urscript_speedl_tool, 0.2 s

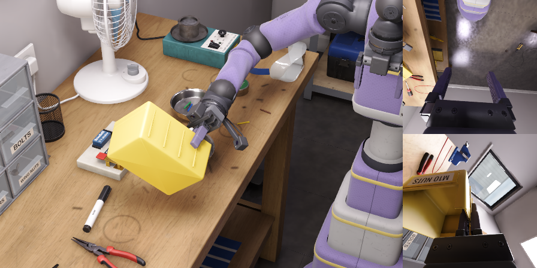R -23 888 1050, -35 4 -93, 68 -67 -29, 3. L 337 748 1051, 0 100 0, 91 0 -42, 68. Camera 1072, -1 64 77, 100 1 0

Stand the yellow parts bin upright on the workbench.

speedl(in_tool([0.010, 0.037, 0.057, 0.18, 0.60, -0.32]), a=5) # right
rq_move(255) # right
speedl(in_tool([0.000, 0.000, 0.000, 0.00, 0.00, 0.00]), a=5) # left
rq_move(0) # left
